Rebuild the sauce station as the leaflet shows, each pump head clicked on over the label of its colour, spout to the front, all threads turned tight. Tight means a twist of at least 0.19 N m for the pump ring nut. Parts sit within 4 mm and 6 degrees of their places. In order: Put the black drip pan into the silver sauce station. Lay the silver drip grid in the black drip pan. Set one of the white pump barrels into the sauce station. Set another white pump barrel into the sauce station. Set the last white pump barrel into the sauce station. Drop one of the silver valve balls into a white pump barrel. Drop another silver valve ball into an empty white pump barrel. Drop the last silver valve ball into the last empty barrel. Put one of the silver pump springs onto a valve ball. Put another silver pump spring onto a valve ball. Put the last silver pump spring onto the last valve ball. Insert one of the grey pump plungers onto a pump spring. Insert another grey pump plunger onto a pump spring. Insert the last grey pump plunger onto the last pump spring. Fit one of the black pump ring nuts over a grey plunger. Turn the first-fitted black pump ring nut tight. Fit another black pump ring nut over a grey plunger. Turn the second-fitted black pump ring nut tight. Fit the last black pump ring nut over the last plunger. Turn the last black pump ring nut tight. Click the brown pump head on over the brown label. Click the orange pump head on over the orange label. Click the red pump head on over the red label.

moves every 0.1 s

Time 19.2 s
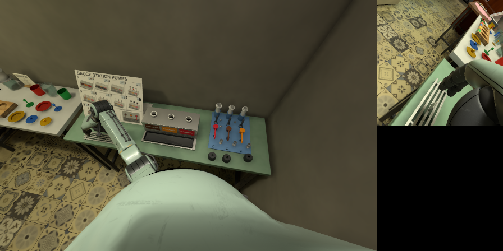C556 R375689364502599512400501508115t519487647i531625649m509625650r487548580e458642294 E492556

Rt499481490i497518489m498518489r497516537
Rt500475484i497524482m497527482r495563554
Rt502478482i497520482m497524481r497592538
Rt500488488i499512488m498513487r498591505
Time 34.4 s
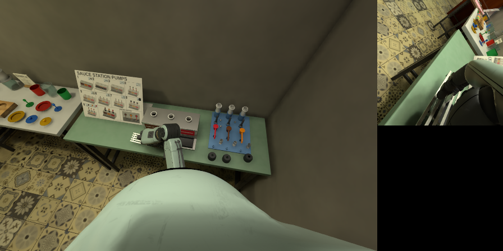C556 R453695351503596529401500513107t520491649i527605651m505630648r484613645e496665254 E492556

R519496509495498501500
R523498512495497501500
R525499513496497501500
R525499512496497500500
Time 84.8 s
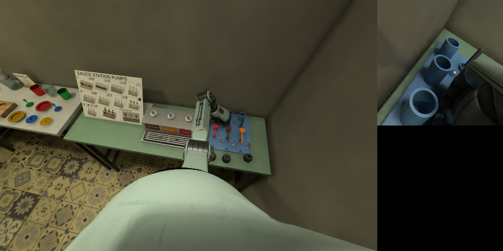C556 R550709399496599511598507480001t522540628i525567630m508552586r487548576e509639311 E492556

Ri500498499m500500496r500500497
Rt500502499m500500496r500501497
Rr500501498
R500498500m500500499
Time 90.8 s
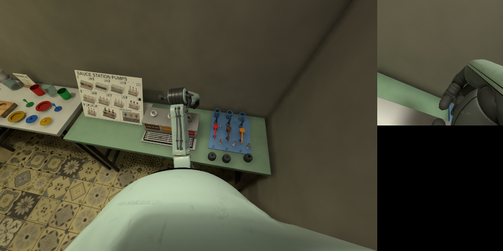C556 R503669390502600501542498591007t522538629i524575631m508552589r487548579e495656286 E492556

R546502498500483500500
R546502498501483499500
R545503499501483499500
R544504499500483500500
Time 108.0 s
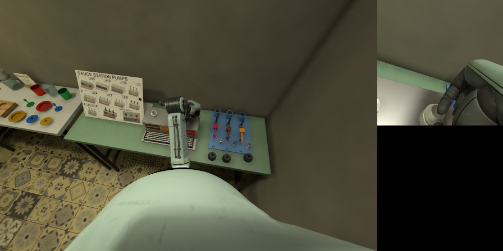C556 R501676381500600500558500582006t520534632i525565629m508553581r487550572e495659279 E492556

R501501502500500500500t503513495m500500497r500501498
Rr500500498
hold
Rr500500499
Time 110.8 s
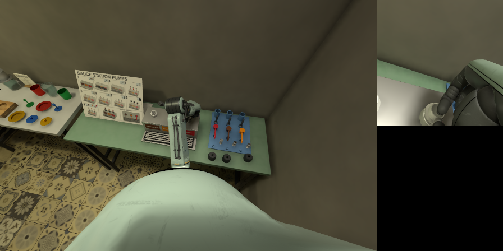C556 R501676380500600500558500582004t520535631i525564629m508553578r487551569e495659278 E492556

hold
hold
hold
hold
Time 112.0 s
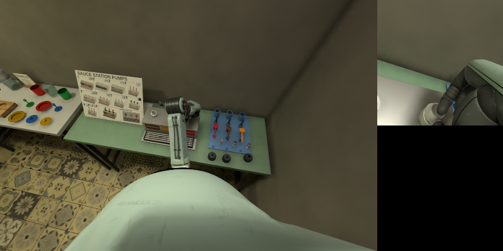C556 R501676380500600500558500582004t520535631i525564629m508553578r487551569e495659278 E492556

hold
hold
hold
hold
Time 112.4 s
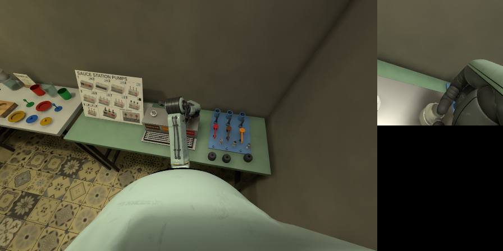C556 R501676380500600500558500582004t520535631i525564629m508553578r487551569e495659278 E492556

hold
hold
hold
hold
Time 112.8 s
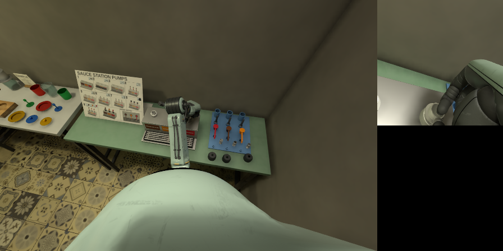C556 R501676380500600500558500582004t520535631i525564629m508553578r487551569e495659278 E492556

hold
hold
hold
hold
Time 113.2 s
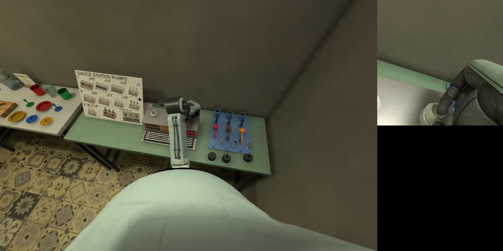C556 R501676380500600500558500582004t520535631i525564629m508553578r487551569e495659278 E492556

hold
hold
hold
hold
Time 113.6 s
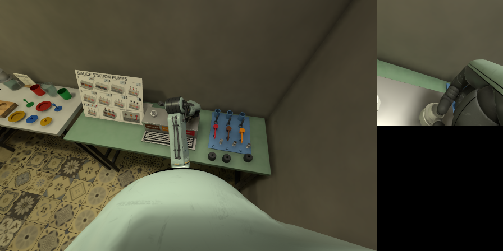C556 R501676380500600500558500582004t520535631i525564629m508553578r487551569e495659278 E492556

hold
hold
hold
hold
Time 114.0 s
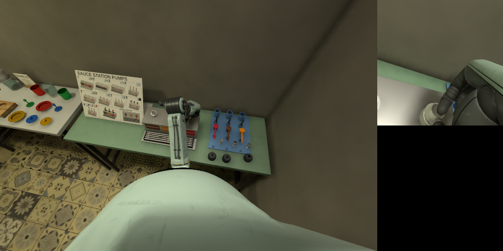C556 R501676380500600500558500582004t520535631i525564629m508553578r487551569e495659278 E492556

hold
hold
hold
hold
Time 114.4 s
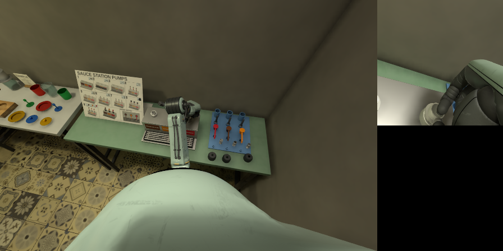C556 R501676380500600500558500582004t520535631i525564629m508553578r487551569e495659278 E492556

hold
hold
hold
hold
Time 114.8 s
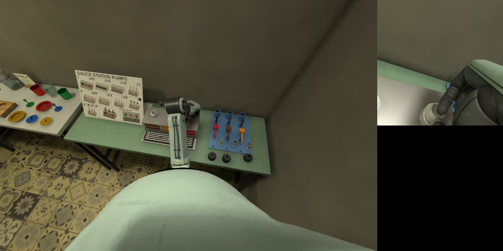C556 R501676380500600500558500582004t520535631i525564629m508553578r487551569e495659278 E492556

hold
hold
hold
hold
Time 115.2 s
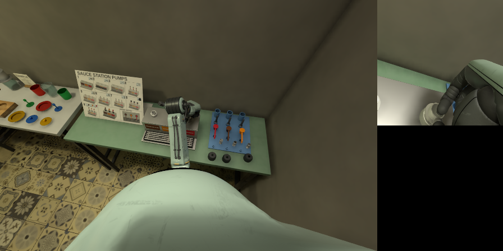C556 R501676380500600500558500582004t520535631i525564629m508553578r487551569e495659278 E492556

hold
hold
hold
hold
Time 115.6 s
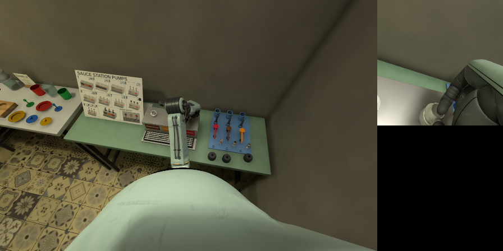C556 R501676380500600500558500582004t520535631i525564629m508553578r487551569e495659278 E492556

hold
hold
hold
hold
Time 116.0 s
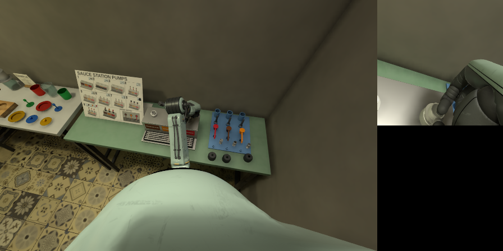C556 R501676380500600500558500582004t520535631i525564629m508553578r487551569e495659278 E492556

hold
hold
hold
hold
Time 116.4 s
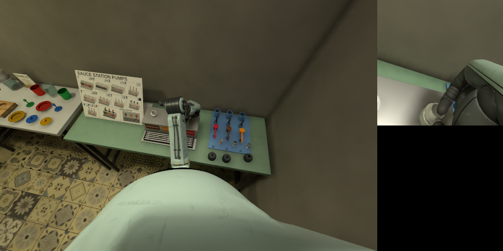C556 R501676380500600500558500582004t520535631i525564629m508553578r487551569e495659278 E492556

hold
hold
hold
hold
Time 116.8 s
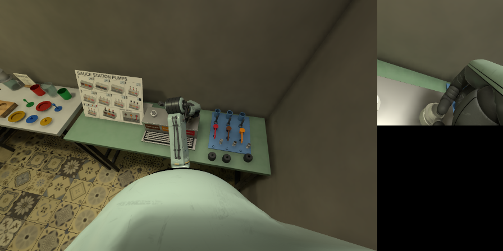C556 R501676380500600500558500582004t520535631i525564629m508553578r487551569e495659278 E492556

hold
hold
hold
hold
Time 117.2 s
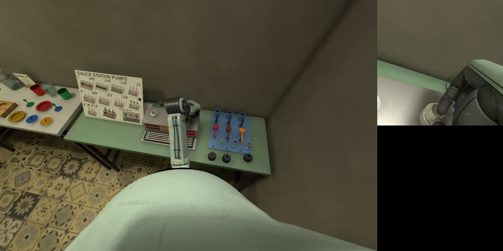C556 R501676380500600500558500582004t520535631i525564629m508553578r487551569e495659278 E492556

hold
hold
hold
hold
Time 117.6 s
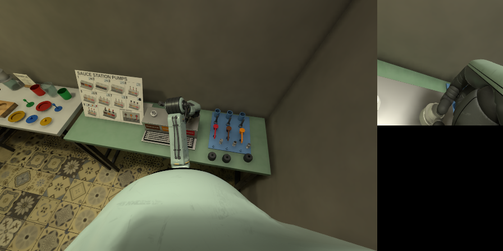C556 R501676380500600500558500582004t520535631i525564629m508553578r487551569e495659278 E492556

hold
hold
hold
hold
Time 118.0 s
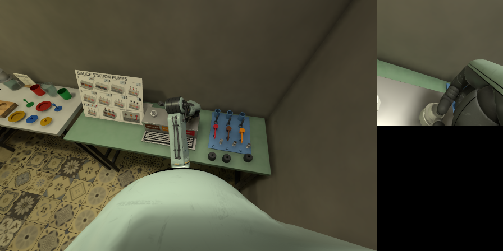C556 R501676380500600500558500582004t520535631i525564629m508553578r487551569e495659278 E492556

hold
hold
hold
hold
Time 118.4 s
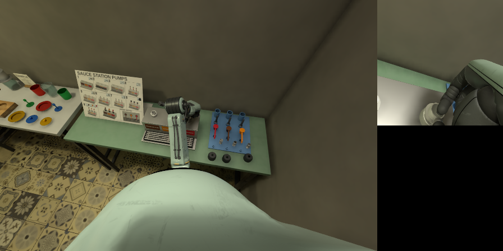C556 R501676380500600500558500582004t520535631i525564629m508553578r487551569e495659278 E492556

hold
hold
hold
hold
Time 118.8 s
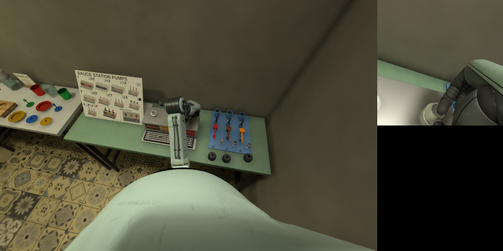C556 R501676380500600500558500582004t520535631i525564629m508553578r487551569e495659278 E492556

hold
hold
hold
hold
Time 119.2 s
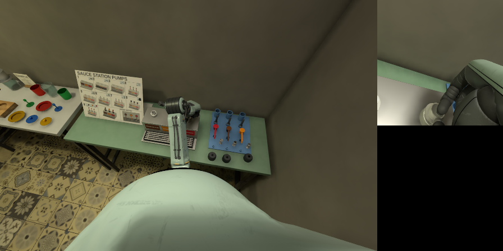C556 R501676380500600500558500582004t520535631i525564629m508553578r487551569e495659278 E492556

hold
hold
hold
hold
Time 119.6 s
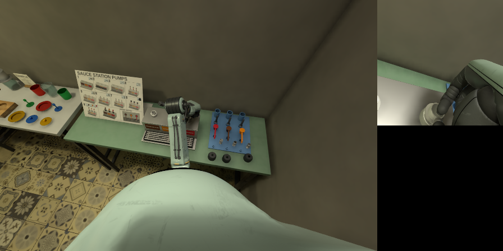C556 R501676380500600500558500582004t520535631i525564629m508553578r487551569e495659278 E492556

hold
R501502503
R501502502
R501502501
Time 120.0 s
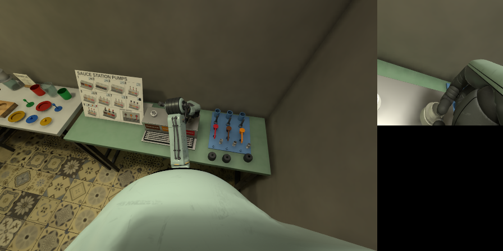C556 R501676380500600500558500582003t520536631i525564629m508553578r487551569e495659278 E492556

hold
R502502501
R501502501
R501502501
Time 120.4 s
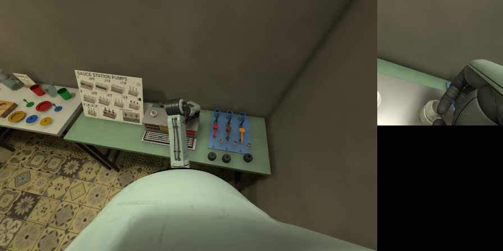C556 R501677379500600500558500582002t521538630i525565630m508553578r487551569e495660277 E492556

R501502501
Ri500499499
hold
hold
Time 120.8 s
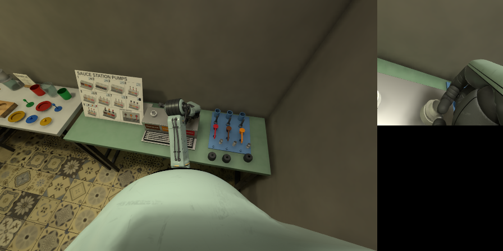C556 R501677379500600500558500582001t521539630i525566629m508553578r487551569e495660276 E492556

R500502501t501507497
R500501499
R500501499
R500501498
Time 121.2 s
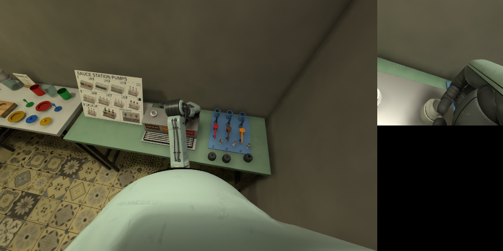C556 R501677378500600500558500582001t521540629i525567630m508553578r487551569e495660276 E492556

R500501498
R500500498t501505498
R499500497t501503499i501497499m500500501r500500501
R499500497m500500502r500499502
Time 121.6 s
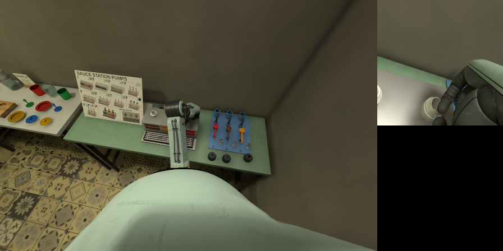C556 R501677377500600500558500582000t522541629i525568631m508553579r487551570e495660275 E492556

R499499497i501497498m500500503r500499503
R500497498
R500495500
R500494501
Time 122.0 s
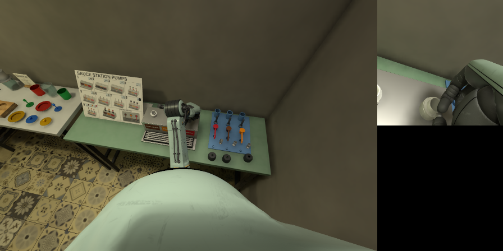C556 R501675376500600500558500582000t522541629i525568630m508553581r487550572e495660275 E492556

R500495502
R501496505
R502498508
R502499509
